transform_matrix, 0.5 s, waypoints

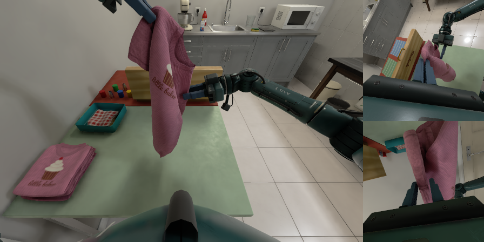R 547 -18 1076, 0 97 -24, -100 0 0, 29. L 505 72 1308, 53 -52 -67, -83 -17 -53, 3. Base. Head 0 43. Camera 112 0 1347, 73 0 -68, 0 -100 0
right matrix: 0.005 -1.000 -0.001 0.547 -0.238 -0.002 0.971 -0.018 -0.971 -0.005 -0.238 1.076; gripper: 0.029
left matrix: -0.164 -0.832 0.530 0.505 -0.836 -0.168 -0.522 0.072 0.523 -0.528 -0.669 1.308; gripper: 0.003
base: 0.000 0.000 0.000
head: -0.001 0.752

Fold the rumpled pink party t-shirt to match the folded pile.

right matrix: 0.005 -1.000 0.000 0.547 -0.239 -0.001 0.971 -0.018 -0.971 -0.005 -0.239 1.076; gripper: 0.017
left matrix: -0.165 -0.832 0.530 0.504 -0.836 -0.167 -0.522 0.072 0.523 -0.529 -0.668 1.308
